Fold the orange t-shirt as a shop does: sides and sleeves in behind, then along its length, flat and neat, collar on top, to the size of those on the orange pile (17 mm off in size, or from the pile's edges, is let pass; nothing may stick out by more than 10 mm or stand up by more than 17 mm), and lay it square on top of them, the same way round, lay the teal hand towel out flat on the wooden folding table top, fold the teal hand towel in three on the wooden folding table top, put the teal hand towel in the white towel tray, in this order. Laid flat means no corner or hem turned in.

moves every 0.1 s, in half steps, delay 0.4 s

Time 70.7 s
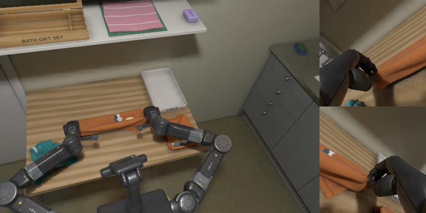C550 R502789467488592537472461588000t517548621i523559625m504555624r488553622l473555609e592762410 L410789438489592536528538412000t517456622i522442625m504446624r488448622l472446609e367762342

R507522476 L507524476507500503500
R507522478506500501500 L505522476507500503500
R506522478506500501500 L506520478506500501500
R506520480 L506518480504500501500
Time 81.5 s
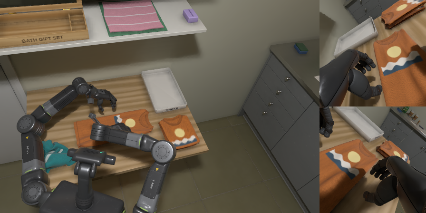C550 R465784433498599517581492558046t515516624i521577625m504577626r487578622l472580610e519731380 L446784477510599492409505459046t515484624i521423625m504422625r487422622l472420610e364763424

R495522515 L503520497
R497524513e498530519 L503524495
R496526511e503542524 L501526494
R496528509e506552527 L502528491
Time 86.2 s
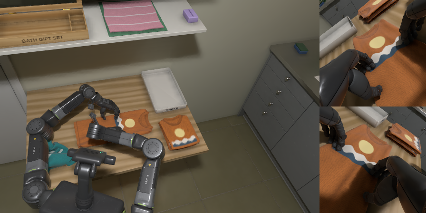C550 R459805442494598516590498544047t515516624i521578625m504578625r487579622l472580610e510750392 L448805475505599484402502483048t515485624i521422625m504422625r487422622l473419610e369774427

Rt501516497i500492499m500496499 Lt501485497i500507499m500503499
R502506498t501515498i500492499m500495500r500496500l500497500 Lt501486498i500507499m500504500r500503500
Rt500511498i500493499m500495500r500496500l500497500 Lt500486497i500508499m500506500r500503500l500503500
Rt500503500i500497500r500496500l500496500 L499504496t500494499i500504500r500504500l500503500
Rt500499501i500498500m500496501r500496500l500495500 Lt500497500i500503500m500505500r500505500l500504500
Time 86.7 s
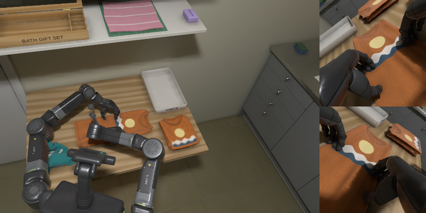C550 R459805442494598517590498543044t515518624i521577625m504577625r487575622l472577610e510750392 L448805475505599484402502483045t515482624i521423625m504422625r487425622l473423610e369774427

Rt499497501r500496500l501496500 L497506497t500502501r500504500l500504500
Rt499497501i500500501m500498501r500498500 Lm500503501r500504500l500504500
Rt499495501i500502501m500500501r500501500l500501500 Lt499504501i500499500
R500506498m500502501 L499506496t500499500i500501500m500503501l500502500
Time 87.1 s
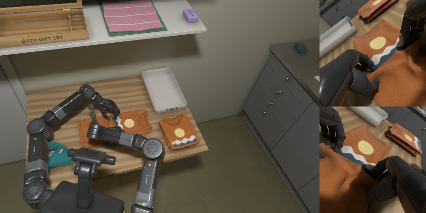C550 R459806442494598517590498543022t516533622i521568624m504572624r487570622l472572610e510750392 L448805475506599484401503483022t516466622i521432624m504427624r487429622l473427610e369774427

Rt499493501m500498501r500503500l500503500
Rt500497501i500499500m500497501r501500500l500500499 Lt500492498i500505499m500504500r500501500
Rt500505499i500496499m500500501r500497500l500497500 Lt501487496i499508498m500505499r500502500l500501500
Rt501515496i500492498m500498499 Lt501490497i499506499l500502500
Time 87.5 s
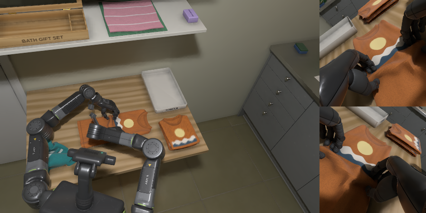C550 R459806442494598517590498543024t516530623i521568625m504570624r487567622l473569610e510750392 L448805475506599484402503483021t516468622i521433624m504430624r487434622l473432610e369774427

R497506497t502522493i500489497m500496499r500497500 Lt500497499i500502500m500503500r500502500
Rt502522492i499488497m500495499l500499500 L500506498t500496500i500503500m500503501r500502500l500502500
Rt502516494i499490497m500495500r500498500l500498500 Lt500497500l500502500
Rt502514494i499489497m500495500r500497500l500497500 Lt501489496i500507498m500505499r500502500l500502500
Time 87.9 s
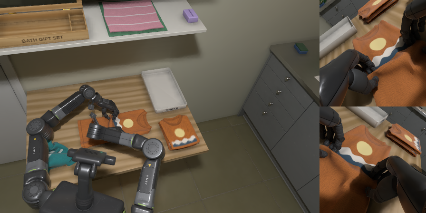C550 R459806442494598517590498543023t515530623i521566625m504569624r488567622l472569609e510750392 L448806475506599484402503483009t516460621i521438623m504434624r488436621l472433610e369774427

R500504498r500497500l500497500 L497508497t501490496i500507498m500505499r500503500l500503500
Rt501511496r500497500l500497500 Lt500494498i500505499m500504500
R500506498t501508497i500491497l500497500 Lt500497499i500504499m500502500
Rt501509496r500498500 Lt500491497i500507498m500503500l500501500
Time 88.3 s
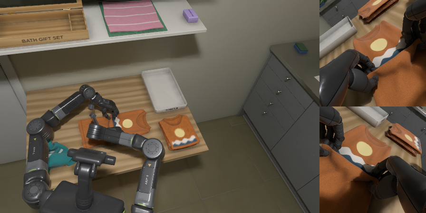C550 R459806442494598517590498543004t516544620i520561624m505565623r488564622l472566610e510750392 L448805475506599484402503483007t516460621i521439624m504435624r488438621l472436610e369774427

Rt501509497i500491498r500498500 Lt500491497r500501500
Rt502515493i500487496m500495499 Lt501484493i499511497m500506499
Rt502517492i500486495 Lt502481492i499512496r500501500l500501500
Rt502518491i499486495m500494499r500499500l500499500 Lt502481491i499513496m500507499r500501500
Lt502480490i500514495m500507498r500502500l500502500
Lt502480490
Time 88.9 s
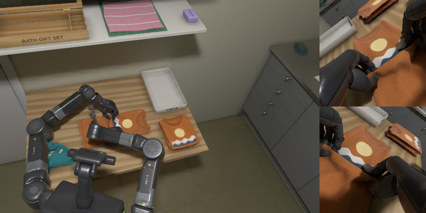C550 R459806442494598517590498543004t516543621i521561625m505563623r488560622l472562610e510750392 L448806475506599484402503483004t517458621i521440624m504438624r488441621l472439610e369774427

Ri500485495 Li499515495m500507498r500502500l500502500
Rt502518492l501499500 Lt501479490
Rt502519491m500494499
Ri499485494r500499500 Li500516494m500507498r500501500l500501500
R500506498i498484494l500499500 L498506498t502478490r500502500
Rr500499500
Ri499484494m500494498 L500508498t502478489m501508498l501501500
R499504496 L500508498t502477489i498517494
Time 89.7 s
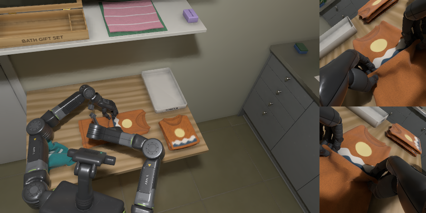C550 R459806442494598517590498543003t517544621i522560625m504562624r488558622l473560610e510750392 L448805475506599484401503483002t517458622i521440625m504441624r488444621l472442610e369774427

Rt502520491 Lr500501500
Lr500501500l500501500
Rm500493498r500499500 Li499518493m500508497r500501500
Rt502520490i499483494l500499500 Lt502476488r500501500l500501500
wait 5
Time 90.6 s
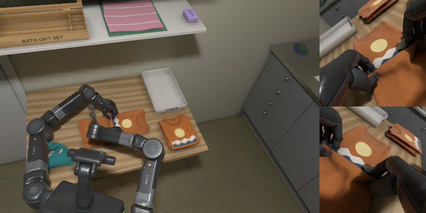C550 R459806442494598517590498543002t516544621i521561625m504562624r488556622l473558610e510750392 L448805475506599484402503483002t516457622i519440625m504441624r488446622l473445610e369774427

hold
R502496498r500499500 L498498498
R502486498 L498488498
R502474498t502521490i499482493 L500478498
R501466496m500493498l500499500 L502468498
R501460496 L501460496
R503460495m500492497 L501458496498500502500m500508497
R503456497t503522489r500499500 L502456498
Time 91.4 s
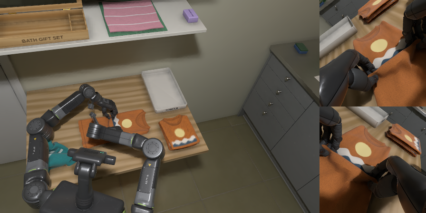C550 R459805442494599516590498544002t516544621i521561625m504562624r488556622l473558610e510750392 L448804475505598483401502483002t516458622i519441625m504441625r488447622l473445610e369774427

R503454497i500481493m501492497 L502456500i501518493
R502452498l500499500 L502452498m501508497r500501500l500501500
R501452496500498498500 L501452496
R501450496e491466486 L502448498
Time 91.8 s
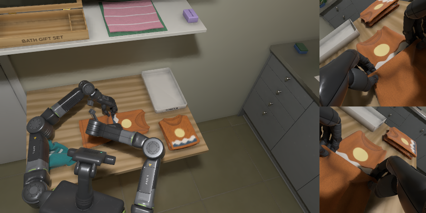C550 R459797442494598516590498544002t516544622i520561625m503561625r488555622l472557610e510746391 L448797475504598483401501483001t516458622i519441625m504442625r488447622l473445610e371771427

R501448496e488456480 L502448498
R503446495 L503446495502500498500e514470499
R503444495502500498500 L503444493m500509496e514468497
R503444495m500492497 L503442495
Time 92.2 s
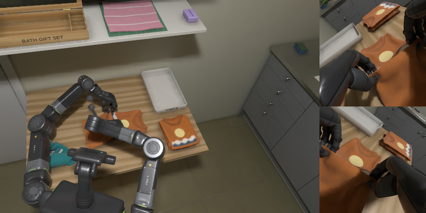C550 R459788442494599516590498544002t516544622i521560626m504561625r488555622l472556610e510742389 L448788475504598483401501483001t517458622i521441626m504442625r488447622l473445610e373766427

R501442496e486468483 L505444495
R503444495e485460477 L505446495500500498500t502475488
R503444495e485462477 L505444493
R503444493502500498500e486474483 L503444493
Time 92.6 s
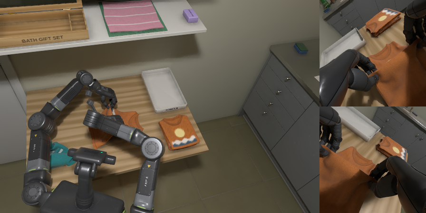C550 R459778442496599517590497544002t516544622i521560626m504561625r488555622l472556610e508734385 L448778475505598483401502483001t517458622i521441626m504442625r488448622l473446610e375761427

R505444493 L505444493502500498500
R505446493502500498500 L505446493502498498500
R505446493502498498500 L504448491502496498500
R506450490502496498500 L506448489502496498500
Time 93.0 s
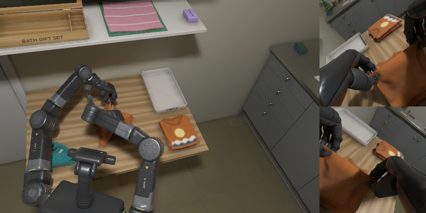C550 R459767441496599517590496544002t516544622i521560626m504561625r488555622l472556610e506727381 L449767474506598483402503483001t517457623i521441626m503442625r488448622l473446610e379755426

R508452490502496498500 L506450489502496498500
R512452491502496498500 L508452488502496498500r500501500
R512454491501496496500 L508456488502496498500
R514456489 L505458487502496498500
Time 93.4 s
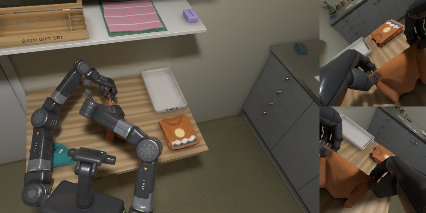C550 R460757440498598517589494545002t516544622i521560626m504561625r488555622l472556610e504723378 L450757474508598484402505481001t517457623i521441626m503442625r488448622l473446610e382749425

R512460487502496498500 L507460486502496498500
R512462489 L507462486
R512466489502496498500 L507464486502498498500
R512470491 L506470489502498498500
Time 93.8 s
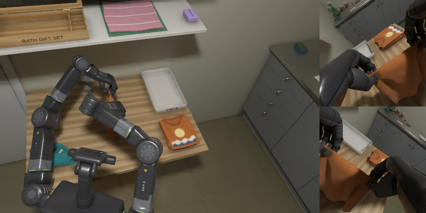C550 R462748439499598518588492547002t517544622i521560626m504561625r488555622l472556610e504720375 L451749472510598485403507479001t517457623i521440626m503442625r488448622l473446610e385745423

R510474492502498498500 L504474489502496498500
R507482492 L504482491
hold
hold
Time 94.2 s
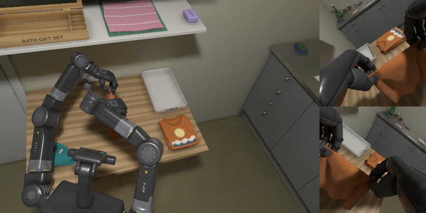C550 R464742437500598518586490549002t517544622i521560626m504561625r488555622l472556610e505717372 L452742470512598486403509477001t517457623i521440626m503442625r488448622l473446610e387741422

hold
hold
hold
hold
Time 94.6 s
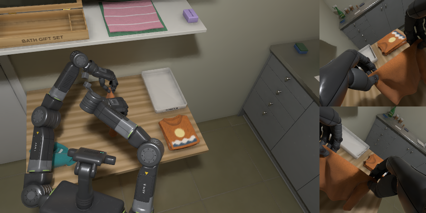C550 R465739437501598519586490550002t517544622i521560626m504561625r488555622l472556610e505716370 L452739469513598486403509476001t517457623i521440626m503442625r488448622l473446610e387739421

L501498496
hold
hold
hold
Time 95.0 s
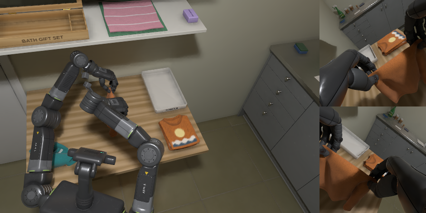C550 R465739437501598519586490550002t517544622i521560626m504561625r488555622l472556610e505716370 L452739469513598486403509476001t517457623i521440626m503442625r488448622l473446610e387739421

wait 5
R501498496
hold
R505498497500498500500 L503496495500498500500e499494496
R516494501502492500500 L509494492500492498500
R527492502502488498500 L512490489502488498500
R535490503502486498500 L514490489503484497500
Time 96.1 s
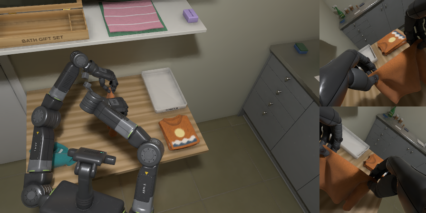C550 R465739437501598519586490550002t517544622i521560626m504561625r488555622l472556610e505716371 L452739469513598486403509476001t517457623i521440626m503442625r488448622l473446610e387739421

R538490504503484497500 L514490489503482495500
R541488508503482497500 L516490488503480495500
R542488507503480495500 L516488490503478495500
R545488509503480495500 L519488492503478495500i498519493l500501500
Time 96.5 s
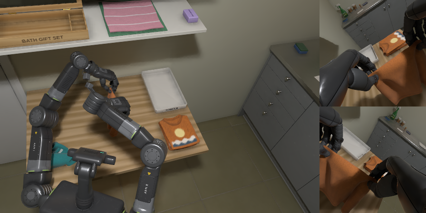C550 R468738437501598519583488554002t517544622i521560626m504561625r488555622l472556610e508716370 L454738468515598487405511471001t517457623i521440626m503442625r488448622l473446610e385739421

R547488508505478495500 L517488494503476493500
R547488510505478495500 L517488494503476493500
R545490509505478495500 L518488496505474495500t503475487i500519492
R545490511505476497500 L518488498505474495500
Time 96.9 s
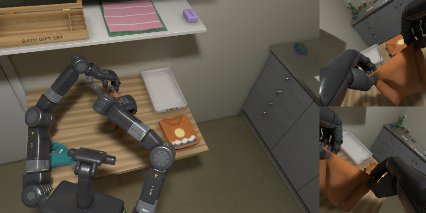C550 R476737439501598521576485564002t517544622i521560626m504561625r488555622l472556610e517716368 L457737467519598492410514458001t517457623i521440626m503442625r488448622l473446610e380739420

R546492513505476497500 L518490500505472495500m501510496
R545492517503478497500 L517492502503472495500
R540492522503478497500 L515492505503472497500e504480491
R537492529504478499500 L514490509503472497500
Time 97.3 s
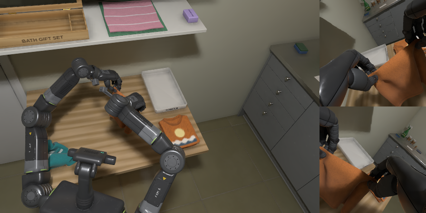C550 R485735442501597524565481574002t518544622i521561626m504560625r488555622l472556610e526718365 L461735467524597498419518444001t515457623i519441626m503442625r488448622l473447610e377738419

R534492534504478499500 L513492512503472497500
R531492538504480499500 L511494514503472497500
R528494543504480499500 L510494518503474497500
R524494546504482499500 L511492520503474497500
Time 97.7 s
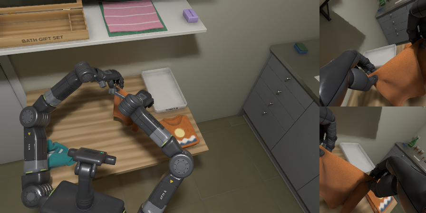C550 R493734446499596527552478583001t518544622i521561626m504560625r488555622l472556610e535722363 L464734468526596505431522431001t515457623i519441626m504442626r488448622l473447610e377736418

R522494546504482499500r500499500 L509492521502476500500
R518494547504482499500 L507494521502476500500
R516496546504484499500 L505496522504478499500
R511496543504486499500 L505496522503480497500
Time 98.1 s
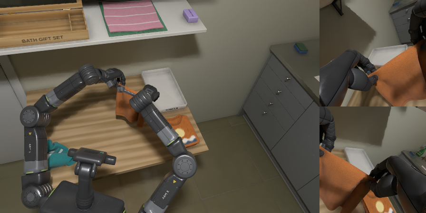C550 R498733454495596528540476589001t518544622i521561626m504560625r488555622l472556610e539726365 L466733472527596511445524420001t515457623i519441626m504442626r488448622l473447610e379733416

R508496539504486499500 L504494518503482497500
R507496533504488499500 L503496516502484500500
R507496525502490500500 L503496512502488500500
hold
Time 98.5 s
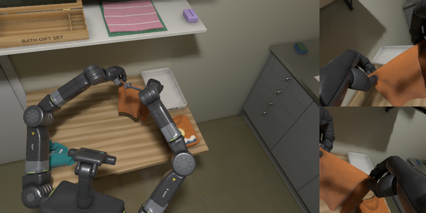C550 R502732464493595529529474592001t518544622i521561626m504560625r488554622l472556610e538729368 L468732477525595517458526413001t514457622i519441626m504442626r488448622l473447610e383730416

hold
hold
R499498496
hold
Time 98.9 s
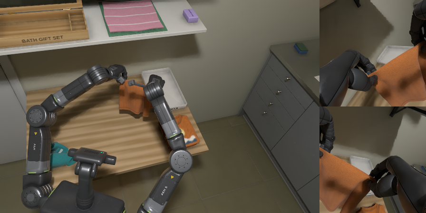C550 R503732470491595529522473594001t519544622i521561626m504560625r488554622l472556610e536731372 L469732480524595520467527410001t514457622i519441626m504442626r488448622l473447610e386729415

hold
L498498498
L496498501
hold
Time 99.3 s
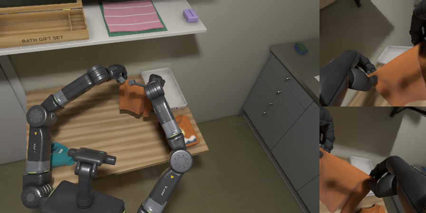C550 R503732470491595530522473594001t519544622i521561626m504560625r488554622l472556610e536731372 L469732480524595520467528410001t514457622i519441626m504442626r488448622l473447610e386729415

hold
hold
hold
hold
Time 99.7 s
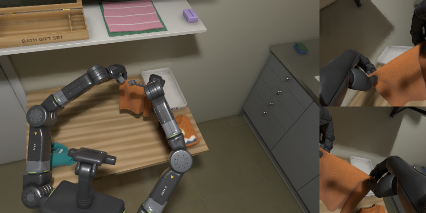C550 R503732470491595530522473594001t519544622i521561626m504560625r488554622l472556610e536731372 L468732481524595520467527410001t514457622i519441626m504442626r488448622l473447610e386729415

hold
hold
hold
hold
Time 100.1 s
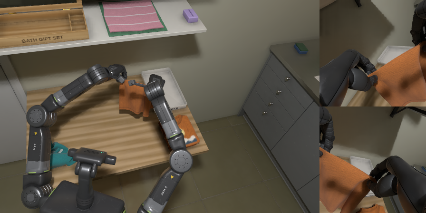C550 R503732470491595530522473594001t519544622i521561626m504560625r488554622l472556610e536731372 L468732481524595520467527410001t514457622i519441626m504441626r488448622l473447610e386729415

hold
hold
B500497502
B500491505
B500484509
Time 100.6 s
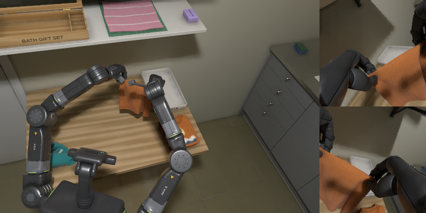C550 R503732470491595530522473594001t519544622i521561626m504560625r488554622l472556610e536731372 L468732481524595520467527410001t514457622i519441626m504441626r488448622l473447610e386729415

B500477512
B499470515
B499464519
B500458522
